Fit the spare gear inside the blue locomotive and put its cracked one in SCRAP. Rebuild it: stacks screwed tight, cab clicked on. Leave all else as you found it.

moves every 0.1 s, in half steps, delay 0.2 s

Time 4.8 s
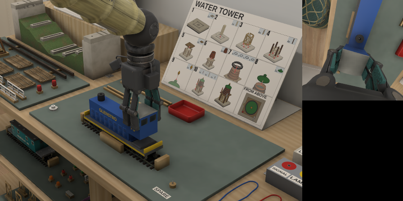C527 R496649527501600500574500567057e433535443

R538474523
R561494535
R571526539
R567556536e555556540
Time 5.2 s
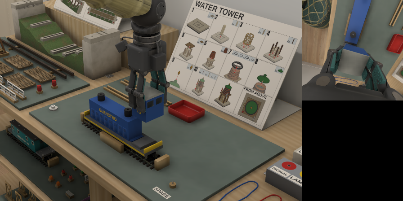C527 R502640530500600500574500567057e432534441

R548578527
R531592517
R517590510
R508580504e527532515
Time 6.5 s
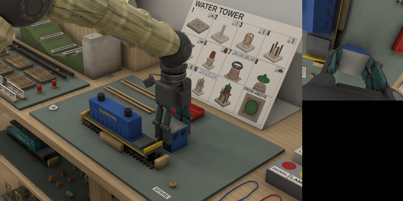C527 R516668538500600500574500567057e449553455

hold
R500500500500500500517
hold
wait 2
R500492500
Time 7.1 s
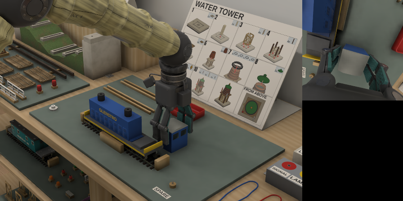C527 R516668538500600500574500567074e449553455

R500472500
R497450499500506500500
R493430500500522500500
R481424501500540500500e456460499
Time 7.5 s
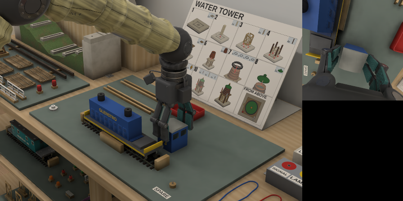C527 R516664537500600500575500566074e448552455

R461430500500558500500
R440442498500570500500
R424452499500574500500
R417464499500576500500e401450525
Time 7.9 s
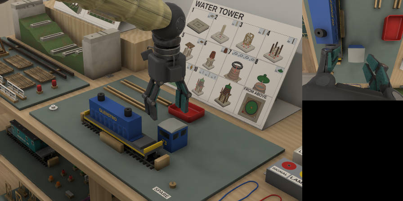C527 R510649537500600500593500537074e439543455

R418476498500576500500
R431488499500572500500
R450500501500564500500e439484525
R470508499501552502500e479492505
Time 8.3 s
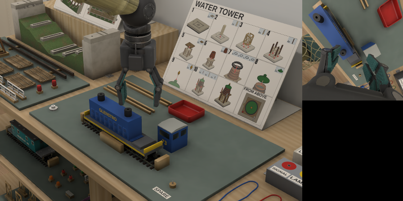C527 R493643537501600500598499481074e417532461

R489508498501532502500e497498499
R497504499498516501500e501500502
R497502502498506501500
hold
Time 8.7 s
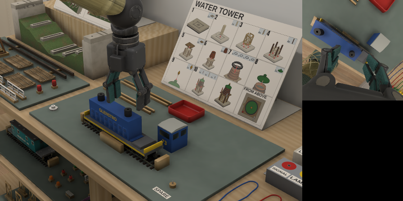C527 R487644536501600500587499450074e408530464

hold
hold
R500514500500496500460
R500530500500494500460
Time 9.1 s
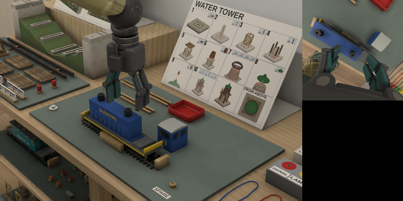C527 R487644537500600500586499449074e409530464

R500534500500494500460
R500526500500494500477
R499514498
hold
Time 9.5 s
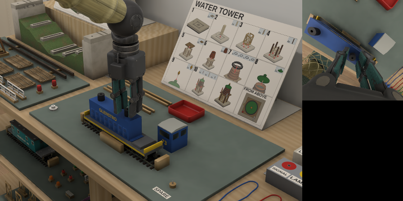C527 R487650537500600500588500452028e411531465

hold
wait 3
R500500500500500500472
hold
hold
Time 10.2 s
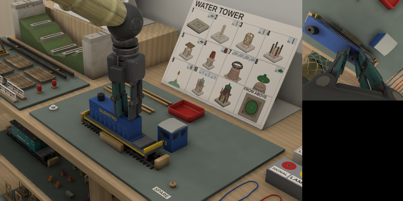C527 R487651536500600500588500453028e411532466

hold
R499500498500476500500
R499500498500432500500
R499500498500402500500e561504438
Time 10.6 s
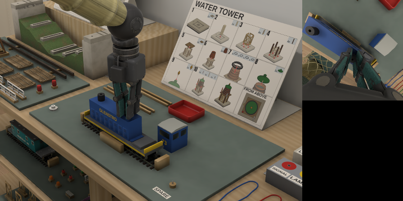C527 R487651537500600500588500453014e412532466

R499500498500392500500
R499500498501390502500e574516431
R500500500499390503500
R500500500499392503500e575526436
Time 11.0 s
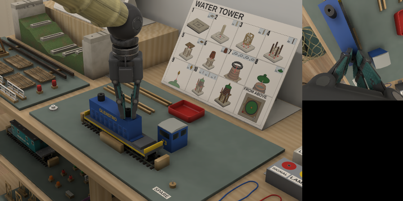C527 R487651537501600500599499514014e422532455

R499500498501392502500
R499502498499392503500e572536443
R499502498498392501500
R497502499499392503500e566544452
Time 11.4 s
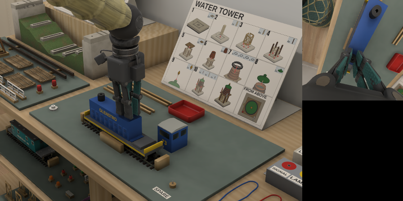C527 R487651537501600500558499581014e437537442

R498502501498392501500
R499502498498392501500e561550462
R497502499498392501500
R499502498498392501500e554552470
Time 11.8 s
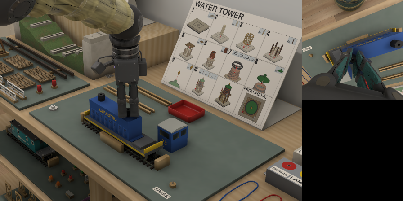C527 R487651537501600500481500598014e450545432

R498502501498392501500
R498502501497392502500e547552477
R498502501498392501500
R497504499498392501500e541550481
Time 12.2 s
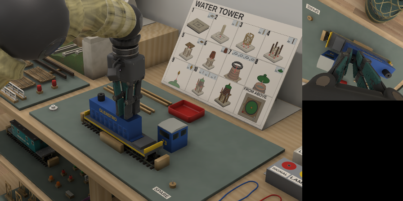C527 R487650537501600500416501554014e461556425

R497504499498392501500
R498504501498392501500e535550488
R498504501497392502500
R498504501497392502500e530548491
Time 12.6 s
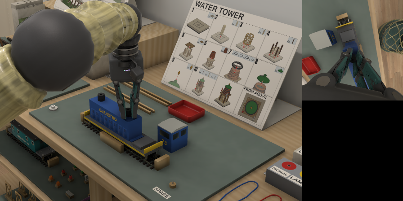C527 R487650537501600500403501476014e469566420

R498504501498392501500
R498504501498392501500e525546495
R498504501498392501500
R498504501498392501500e522544497
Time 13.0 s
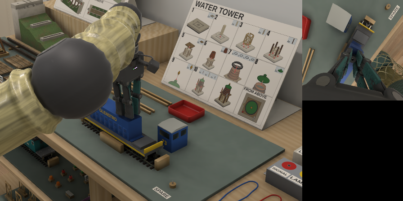C527 R487650537501600500450501413014e476575418

R498504501498392501500
R498504501497392502500e520542501
R498504501498392501500
R498504501498392501500e516536501
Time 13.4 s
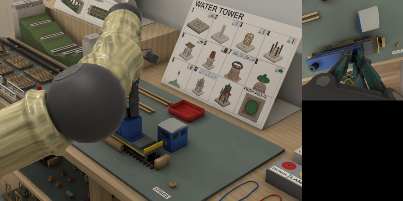C527 R487650537501600501528500404014e480584416

R498504501498392501500e516538501
R498504501498416501500
R497504502498458501500
hold
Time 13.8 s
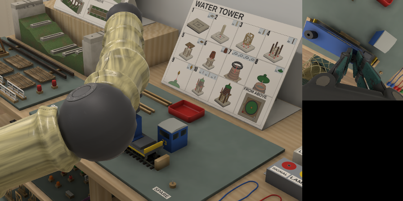C527 R487650537501600501589500454014e484592416

hold
R500500500500500500500
hold
hold
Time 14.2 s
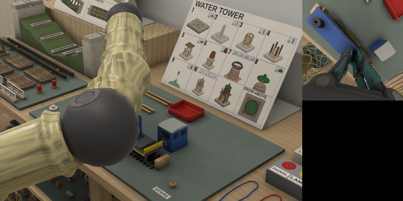C527 R487650537501600501596500471014e484594416

hold
R500500500500500500500
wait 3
R500500500500500500514
hold
hold
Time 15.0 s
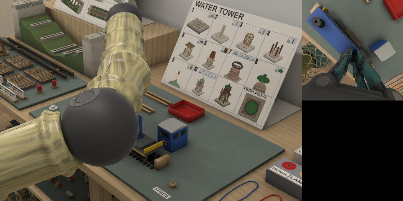C527 R487650537501600501596499472014e484593415

hold
hold
hold
R498502501498540501500
R497504502498580501500e490476507
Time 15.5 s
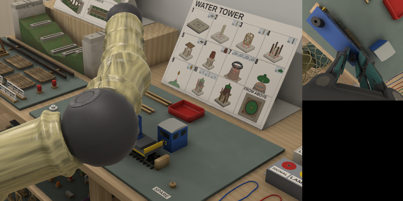C527 R487650536501600501596499472028e484593415

R497500502500598500500e488472504
R497500499500604500500e487470502
R500498500499608498500
R498500501499608498500e482462505
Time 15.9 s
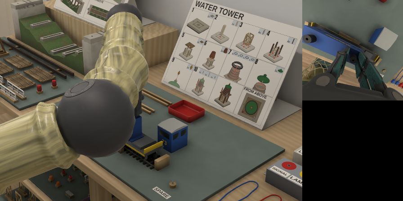C527 R487651537500600500572500431028e483589416

R498500501502608499500
R502500499502608499500e482464503
R500498500500608500500
R498498501500608500500e477460509
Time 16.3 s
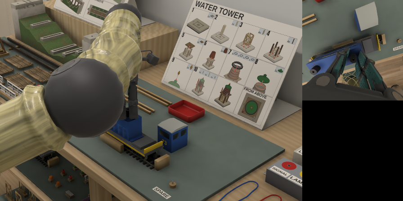C527 R487651537501600500500500400028e478581417

R498500501500608500500
R500500500502608499500e474458511
R500498500499608498500
R500498500500608500500e469456514
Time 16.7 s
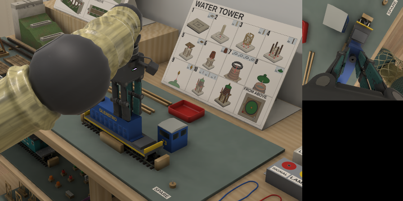C527 R487651537500600500428500431028e473572419

R498498501500608500500e469458514
R500500500500608500500
R500498500499606498500e460454520
R498498501499606498500
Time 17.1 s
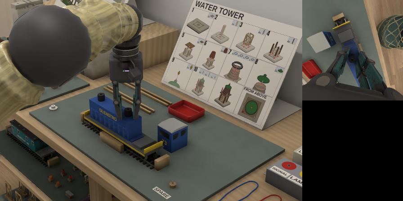C527 R487651537500600500400500505028e467563422

R498498501502608499500e455454526
R500498500502608499500
R500500500500608500500e450454533
R498500501500608500500
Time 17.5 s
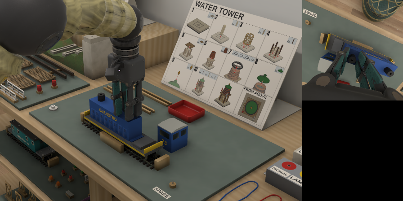C527 R487651537500600500434500576028e458552427

R498498501500608500500e444458539
R500498500499608498500
R500500500499606498500e440464547
R498500501500606500500
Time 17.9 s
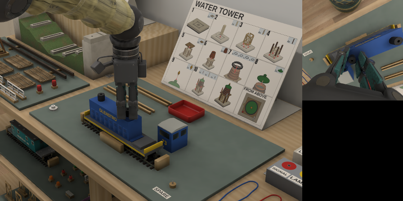C527 R487651537500600500510500600028e446543435

R500498500502608499500
R500498500502608499500e431474555
R498498501500608500500
R500500500500608500500e433486561
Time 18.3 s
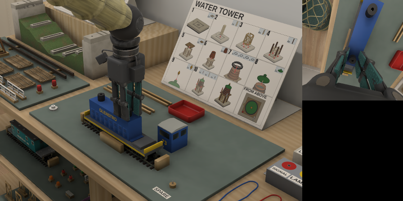C527 R487651537500600500579500562028e432535447

R500498500499606498500
R497498499499604498500e434494563
R498500501500576500500
R502500499500532500500
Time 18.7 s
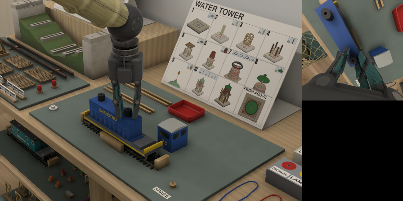C527 R487651537500600500599500486028e417532460

R502502499500506500500
hold
hold
hold
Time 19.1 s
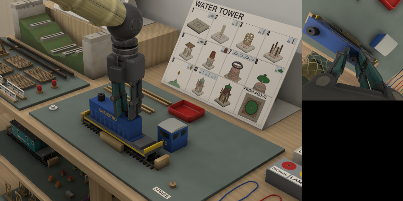C527 R487651537500600500588500453028e411532466

R500500500500500500472
hold
hold
hold
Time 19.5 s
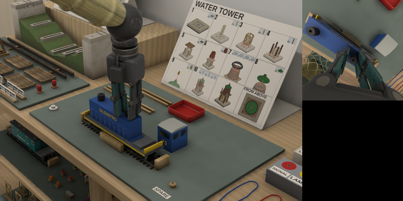C527 R487651537500600500588500453024e411532466

R498498501500486500500
R497498499500446500500
R499500498500410500500e558502443
R500500500500394500500
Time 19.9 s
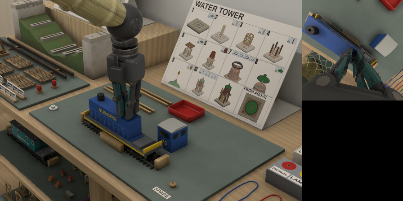C527 R487651537501600500590499457014e412532465

R500500500498390501500e572514433
R498500501498390501500
R500500500499392503500
R500500500499392503500e573528440
